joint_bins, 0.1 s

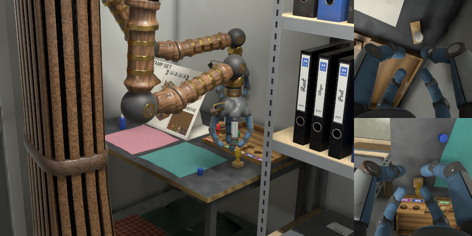R joints -2 -10 -10 113 -2 -104 -52, 449 -148 128, 0 0 -100, 44 90 0, 47, tips 0 -34 179, 33 0 179, 0 34 179, -34 0 179. L joints 9 25 -15 74 2 -95 -92, 731 245 141, 4 7 -100, 13 99 8, 49, tips 0 34 179, 33 0 179, 0 -34 179, -34 0 179. Torso joints 604. Base. Camera -583 -1586 841, 46 82 -33, 87 -49 1

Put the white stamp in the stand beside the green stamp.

128 128 128 128 128 128 128 62 128 128 128 128 128 128 128 128 128 128 128 128 132 126 130 128 130 132 125 64 128 128 128 128 128 128 128 128 128 128 128 128 128 128 128 128
